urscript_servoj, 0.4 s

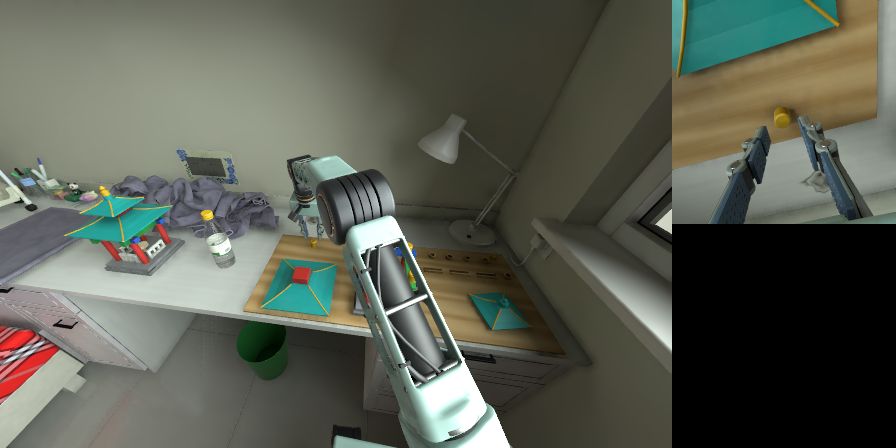R joints -34 50 -6 59 -1 62 31, 630 331 68, 19 -1 -98, 0 100 0, 40. Torso joints 218. Base. Camera 6 148 589, 79 12 -59, 15 -99 0
servoj([-0.6011, 0.8659, -0.1082, 1.0277, -0.0248, 1.0847, 0.5487])
rq_move(181)
set_torso([0.218])
set_base([0.000, 0.000, 0.0000])

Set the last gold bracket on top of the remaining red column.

servoj([-0.6025, 0.8734, -0.1075, 1.0569, -0.0279, 1.0430, 0.5466])
